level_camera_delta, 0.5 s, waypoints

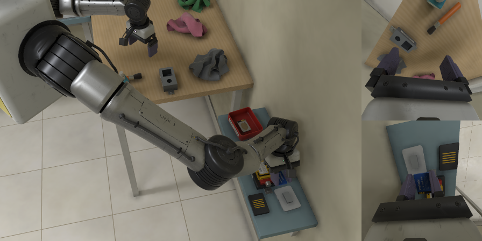R 296 1053 580, 10 92 -38, -97 0 -25, 33. L -157 946 1078, 0 100 0, -75 0 66, 94. Base. Camera 1133, -1 79 61, 100 2 0

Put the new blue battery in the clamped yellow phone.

R459508556493505499494 L500500500 B500500500
